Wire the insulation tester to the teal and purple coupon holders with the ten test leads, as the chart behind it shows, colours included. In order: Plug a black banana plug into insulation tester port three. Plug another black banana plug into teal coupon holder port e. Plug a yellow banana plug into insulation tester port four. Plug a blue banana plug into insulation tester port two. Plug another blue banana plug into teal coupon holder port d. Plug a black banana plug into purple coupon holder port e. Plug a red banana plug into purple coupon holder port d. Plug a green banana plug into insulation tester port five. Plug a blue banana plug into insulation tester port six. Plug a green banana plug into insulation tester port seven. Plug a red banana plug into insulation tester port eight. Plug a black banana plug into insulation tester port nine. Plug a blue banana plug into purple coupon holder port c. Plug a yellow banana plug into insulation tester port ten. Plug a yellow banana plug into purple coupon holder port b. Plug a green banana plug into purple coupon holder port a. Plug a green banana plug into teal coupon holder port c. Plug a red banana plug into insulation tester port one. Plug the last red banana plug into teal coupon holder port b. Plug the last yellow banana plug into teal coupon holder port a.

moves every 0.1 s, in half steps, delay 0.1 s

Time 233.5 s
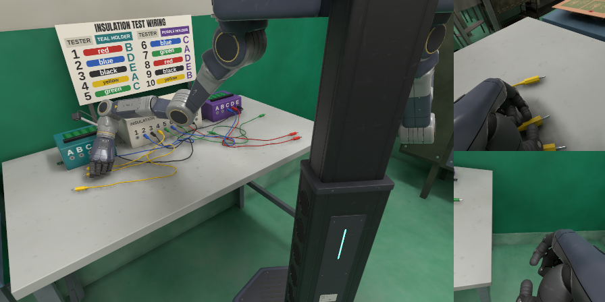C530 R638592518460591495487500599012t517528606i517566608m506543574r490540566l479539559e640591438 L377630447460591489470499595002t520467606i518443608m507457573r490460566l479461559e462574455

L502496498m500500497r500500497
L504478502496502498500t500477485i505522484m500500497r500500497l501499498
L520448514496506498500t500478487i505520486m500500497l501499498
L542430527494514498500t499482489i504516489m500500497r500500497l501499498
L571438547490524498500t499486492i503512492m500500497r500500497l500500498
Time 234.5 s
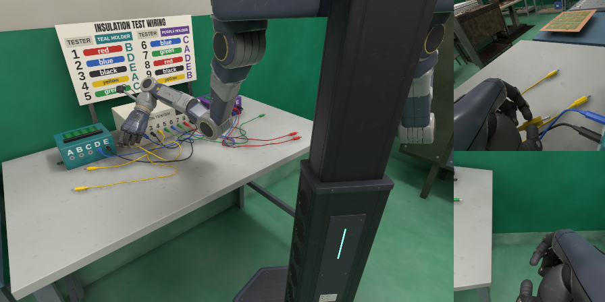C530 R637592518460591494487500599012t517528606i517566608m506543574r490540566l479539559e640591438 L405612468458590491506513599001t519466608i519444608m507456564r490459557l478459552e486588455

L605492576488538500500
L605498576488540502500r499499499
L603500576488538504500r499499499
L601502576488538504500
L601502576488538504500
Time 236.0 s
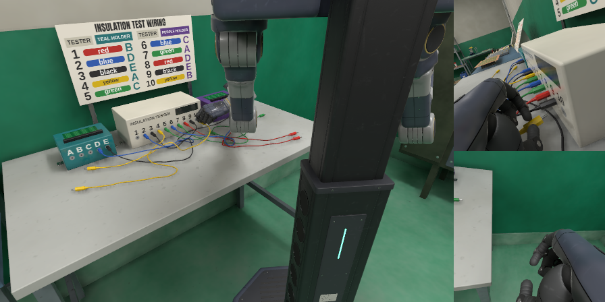C530 R638592518460591495487500599012t517528606i517566608m506543574r490540566l479539559e640591438 L467620527446583509573541555002t520467609i519445607m507456563r490457556l478459551e509587459

Lt500476481i503516491
Lt500480484i503512494m500499499r500499499l500499499
Lt499484487i501508497m500499498r500499498
Lt499486489i501507498m500499499r500499499
hold
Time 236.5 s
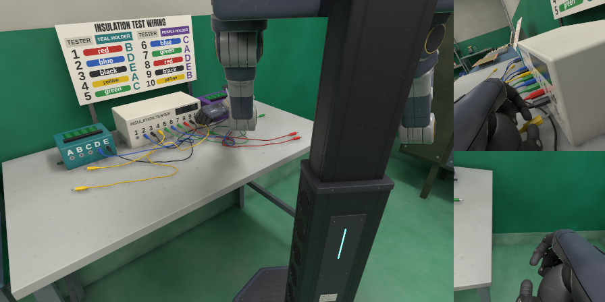C530 R638592518460591495487500599012t517528606i517566608m506543574r490540566l479539559e640591438 L466622529446584510573541555002t520466608i518443609m507455562r490456555l478458550e509586461

L496500498i502511494
Lt500490494i503513491
Lt500491496m500500501r500501500
hold
hold
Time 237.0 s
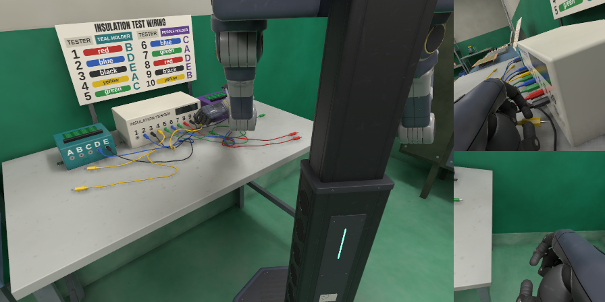C530 R638592518460591495487500599012t517528606i517566608m506543574r490540566l479539559e640591438 L465622529446584510573541555000t518463603i519442611m507454562r490457555l478458550e509587461

Lt502492497l500501501
hold
Lt502494499i501514490
hold
hold
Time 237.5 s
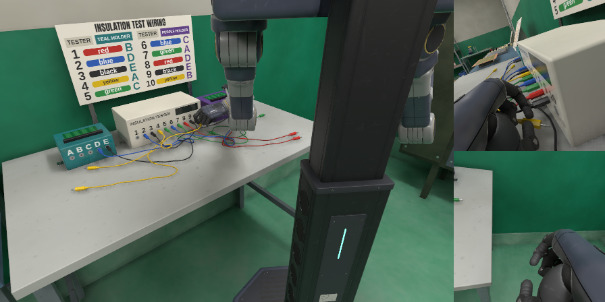C530 R638592518460591495487500599012t517528606i517566608m506543574r490540566l479539559e640591438 L465622529446584510573541555000t517460602i522445610m507454563r490457555l478458551e509587461

Lt501492498i499509495
Lt502489495i500510494
Lt502486493i500512492
Lt503484491i502515489
Lt504482489i504517487
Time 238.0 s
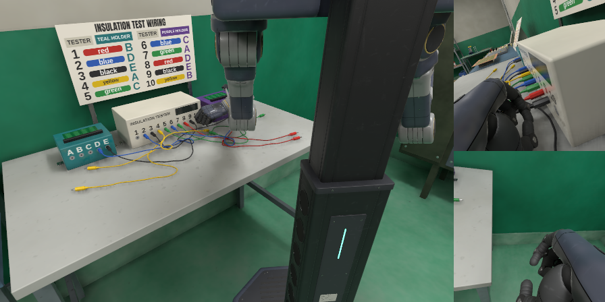C530 R638592518460591495487500599012t517528606i517566608m506543574r490540566l479539559e640591438 L465622529446584510573541555000t517459604i520450606m507454563r490457555l478458551e509587461

Lt504480487i504519485
Lt504483488i504516487m500500499r500499499l500499499
L502496492500506496500t503488492i503510491m500501501r500500501l501500500
L504494486500516492500t502500498i501497497m500501505r500501504l501502503
L508492482500522490500t501512501i499485501m500503508r500503509l501502505
L510490480500524488500t501515503i499484502m499501506r500502506l501502508
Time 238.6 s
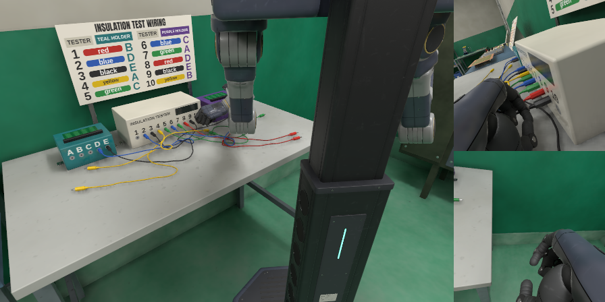C530 R638592518460591494487500599012t517528606i517566608m506543574r490540566l479539559e640591438 L466622528449585513577539550000t516458604i520449606m507455564r490457556l478459551e508589457

L508492480498526486500m499500506
L506494484496526486500t500505501i499496501m500499505r500500502
L504498486496526488500m500500504r500500502
L500502488496526490500t500499500r500500502l500500501
L496506490496524490500t500499500r500500502
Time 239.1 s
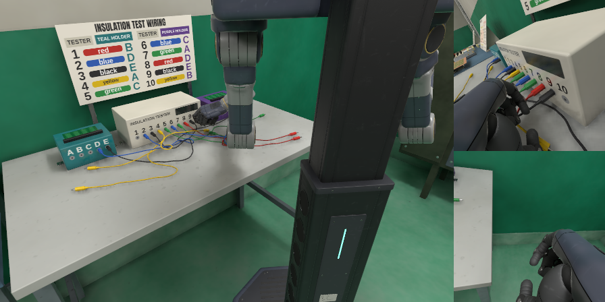C530 R638592518460591495487500599012t517528606i517566608m506543574r490540566l479539559e640591438 L469620524464591521591529528012t517472606i518434608m506456574r490460564l479461559e507595443

L498506490496524490500i500501500
L498506490494526490500t500499500
L498506490494526490500
L498504492494524492500t500499500
L498504492494522492500
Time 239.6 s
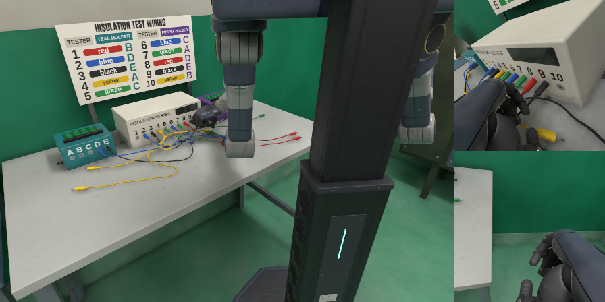C530 R638592518460591495487500599012t517528606i517566608m506543574r490540566l479539559e640591438 L469622522479595523598521504010t517471606i518435608m506457574r490460566l479461560e505597434

L498504494496514494500
hold
hold
L496514496500502496500t500499500i500502500
L492528496500502494500t500498499i500503498
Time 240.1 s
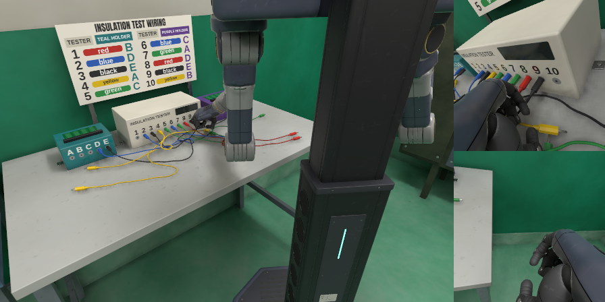C530 R638592518460591495487500599012t517528606i517566608m506543574r490540566l479539559e640591438 L469623521485596522598517493010t518471606i518435608m506457574r490460566l479461560e505597430

L494530496500502496500t500499500i500502500
L498524496t500497499i500504499m500500499r500500499l500500499
L498516496t501494498i501506498m500500497r500500497l501500497
Lt500501500i499500500m500500501r500500501l501500500
Lt500502501m500500501l500500501
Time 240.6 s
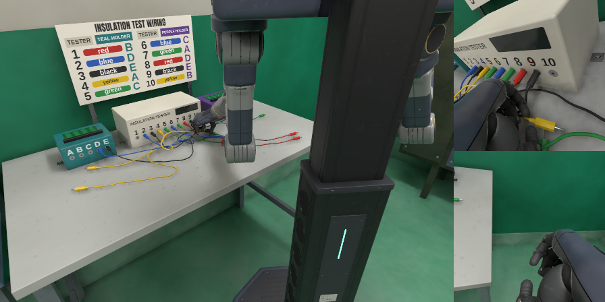C530 R638592518460591495487500599012t517528606i517566608m506543574r490540566l479539559e640590438 L469628521488597522598515491005t518467605i518438607m506457573r490460565l479461559e505598429

L500508496t499504502i499497502r500500502
hold
Lt499502501
hold
hold
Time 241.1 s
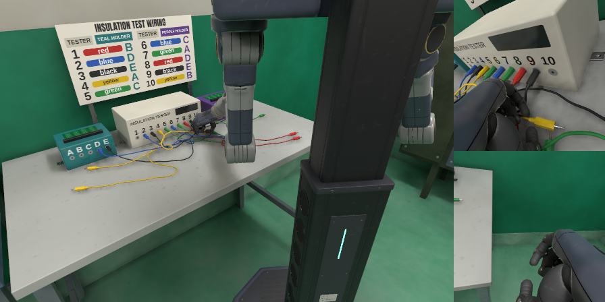C530 R638592518460591495487500599012t517528606i517566608m506543574r490540566l479539559e640591438 L469629521488597522598515491008t517469607i518436608m506457574r490460566l478461560e505598429

Lt500496500i500505500
Lt500495500
Li500505500
Li501505500
Li501506499
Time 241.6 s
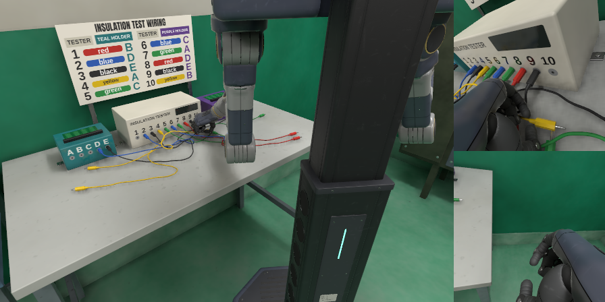C530 R638592518460591495487500599012t517528606i517566608m506543574r490540566l479539559e640591438 L469629521487597522598515491003t517466607i518439608m506457574r490460566l478461560e505598429

Lt500498499
Lt500498499i499500499
Lt500497500
Li500499500
Lt500497500
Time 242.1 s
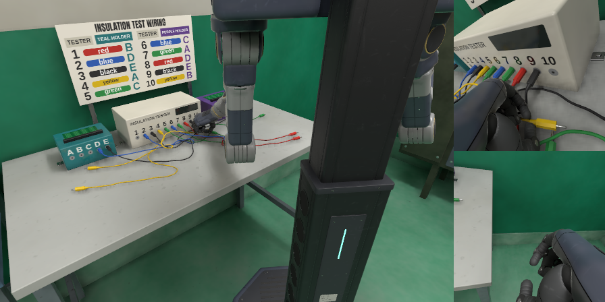C530 R638592518460591495487500599012t517528606i517566608m506543574r490540566l479539559e640591438 L468629521488597522598515491000t517463606i518441608m506457574r490460566l478461560e505598429

Lt500496500
hold
Lt500501499
Lt501498498i501505498m500500499r500500499l501500499
Lm500500498r500500498l501500498
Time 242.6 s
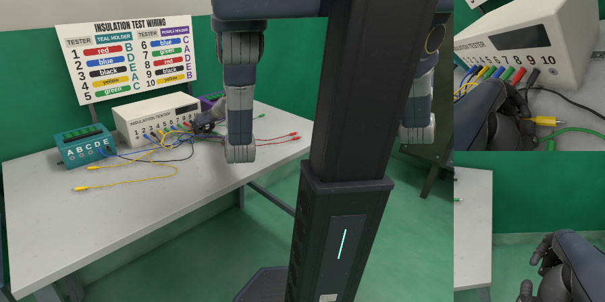C530 R638592518460591495487500599012t517528606i517566608m506543574r490540566l479539559e640591438 L469629521488597522598515491000t517460607i518440608m506457574r490460566l478461560e505598429

Lt501496498i501505498m500500497r500500497
Lt500498499i500503499l500500498
hold
Li500503499
Lt500499500i500503499
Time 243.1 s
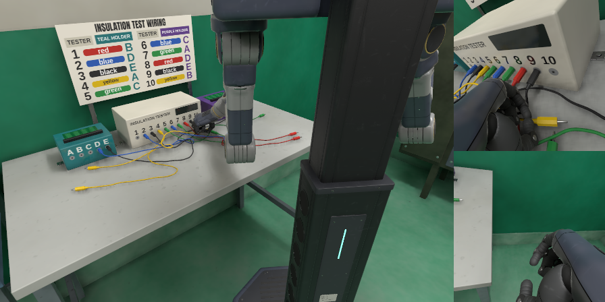C530 R638592518460591495487500599012t517528606i517566608m506543574r490540566l479539559e640591438 L468629521488597522598515491000t518457604i519443607m506457571r490460563l479461557e505598429

Lt500498499i500504498m500500499r500499499
Lt499500502i499499501m500500503r500500503l500500503
Lt500499502
Lt500498502
L500502496500498498500t500497501
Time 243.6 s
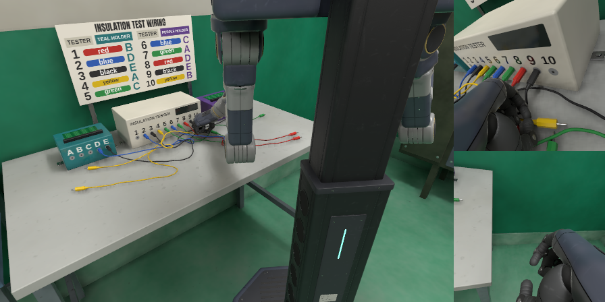C530 R638592518460591495487500599012t517528606i517566608m506543574r490540566l479539559e640591438 L468629521488597522598515491000t517457606i518442608m506457573r490460565l479461559e505598429

L500500498500492496500t501498498i501504498
L502498498502486496500t502490492i503512493m500500498r500500498l500500498
L502498500502484496500t503483486i504519487m500500497r500500497l501500497
L502498500502484496500t503481485i503520486m500500497
L504496502504484496500t503482486i501519488m500500497r500500497l501499497
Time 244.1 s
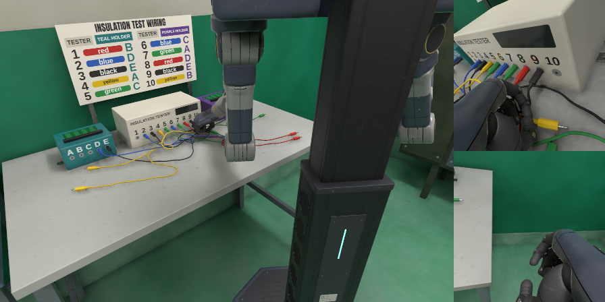C530 R638592518460591495487500599012t517528606i517566608m506543574r490540566l479539559e640591438 L469628520488597522599512499000t518454604i521444606m506457572r490460564l479461558e505597431

L504496500504484498500m500500497r500500497
L502500500502484498500t505482486m500500497l500500498
L502502500502484496500t505481485i504519486m500500497r500500497l500500498
L504502500502484496500m500500497l500500498
L504502500502484498500m500500497r500499497l500499498
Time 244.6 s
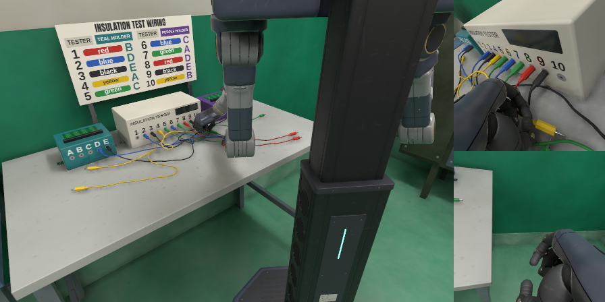C530 R638592518460591495487500599012t517528606i517566608m506543574r490540566l479539559e640591438 L470628521487596523598510515000t517454605i519445607m506457567r491460560l479460555e505597436

L502500500502484498500m500500497l500499498
L502500500502484498500i504519487m500499498r499499498l500499498
L502502500502482498500m500499498r499499498
L502500502502482498500m500499499l500499499
L500500502504484498500t505480485i504519486m500499499r500498499
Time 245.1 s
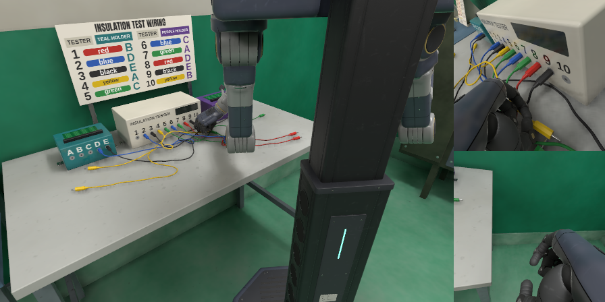C530 R638592518460591495487500599012t517528606i517566608m506543574r490540566l479539559e640591438 L471628522485596523595508531000t517454605i519445607m506456563r490459557l478459552e506595441

L500500500504484498500
L502500500502484498500
L502500500502484498500
L502502500502484498500
L502500502504484498500
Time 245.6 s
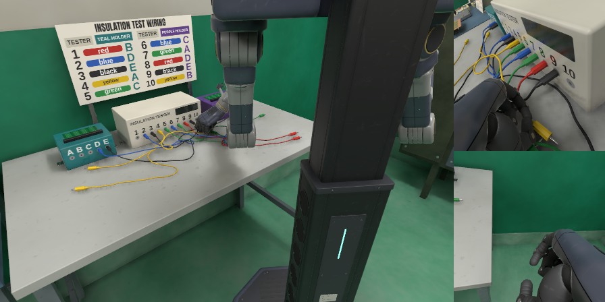C530 R638592518460591495487500599012t517528606i517566608m506543574r490540566l479539559e640591438 L471628522483596523589505545000t516454605i519445607m506455562r490457556l478458551e507594445

L502500500504484498500
L502500500502484498500
L502500500502484498500
L500500500504482498500
L500500502504482500500
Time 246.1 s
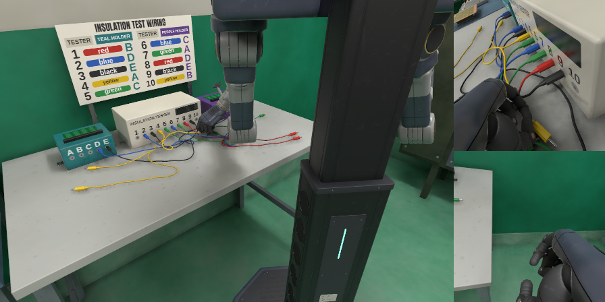C530 R638592518460591495487500599012t517528606i517566608m506543574r490540566l479539559e640591438 L472629523481596522581502559000t516454605i519445607m506455562r490457556l478458551e508592450

L502502500502484500500
L502506500502486500500
L500510502502488500500
hold
hold
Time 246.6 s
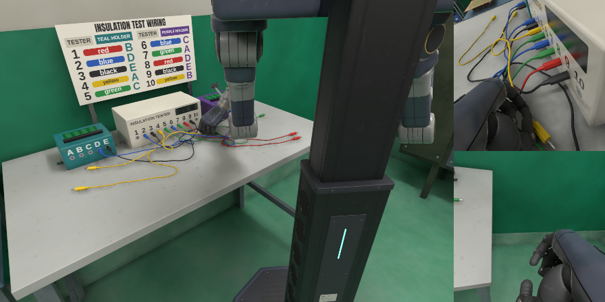C530 R638592518460591495487500599012t517528606i517566608m506543574r490540566l479539559e640591438 L472630524478595522571501570000t516454605i519445607m506455562r490457556l478458551e509590454

L500502498500498498500
L504490500500494498500
L508478502498488498500
L514478510498482498500
L518486516498476498500
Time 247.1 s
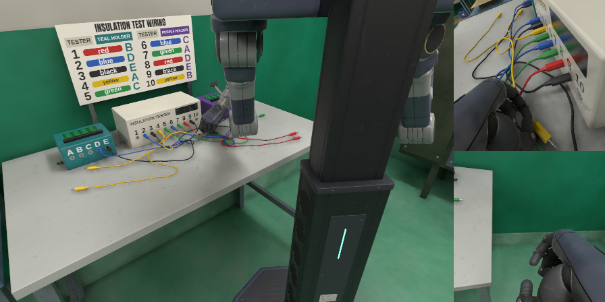C530 R637592518460591495487500599012t517528606i517566608m506543574r490540566l479539559e640591438 L473629524478595521568500573000t516454605i519445607m506455562r490457556l478458551e509589457

L520490516498476498500
L516490514498478496500
L508494508t505481485
L502498502500496500500
Lt504485488i503516489m500499498r500499498l500499498
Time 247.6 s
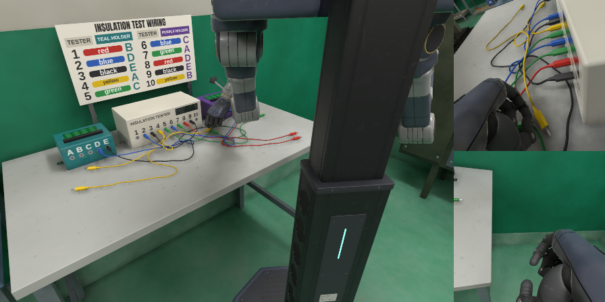C530 R638592518460591495487500599012t517528606i517566608m506543574r490540566l479539559e640591438 L478625528476596514552500585000t516454605i519445607m506455562r490457556l478458551e511582467

Lt503490491i502512492m500499497
L498500500t502495495i501507496r499499498
L502508510494496500500t501500498i500502498m500499498r499499498l500499498
L506516522490494500500t501502500i500499500m500500501r499499500l500501500
L506520526488494500500t501502500m500501504r500501502l501502502
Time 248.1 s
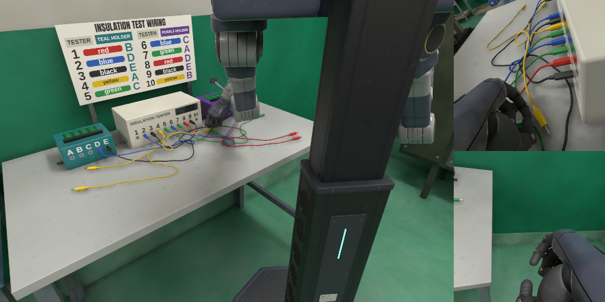C530 R638592518460591495487500599012t517528606i517566608m506543574r490540566l479539559e640591438 L478626529476596512551502586000t517455605i519445607m506454559r490456554l478457549e512580470

L504520524490494500500i500499500m500502506r500502504l501502504
L500516514494496500500m500502505r500502505l501501504
L494512504t501490495i501508496m500501504r500501504l501501504
L484508500t503482489i503515490r500500502l501501502
L474502500t504479486i504518487m500500499r500499499l500500499
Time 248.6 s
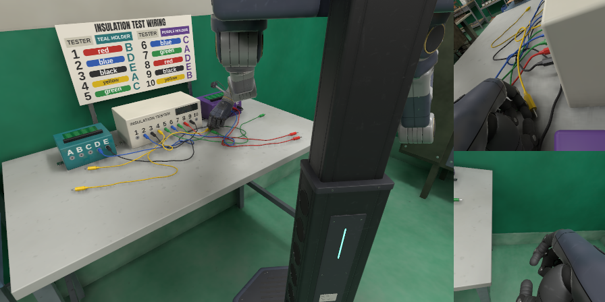C530 R638592518460591494487500599012t517528606i517566608m506543574r490540566l479539559e640591437 L479631534475597503547510588000t518457605i519444607m506456565r490458558l478459553e510566482

L470502496500504500500i504518487m500499497r500499498l500499498
L470502492500506500500m500500497r500499497
L474498488500510500500m500499498l500499499
L482492484500514500500i504519487l500499499
L496482488500516500500t505480485
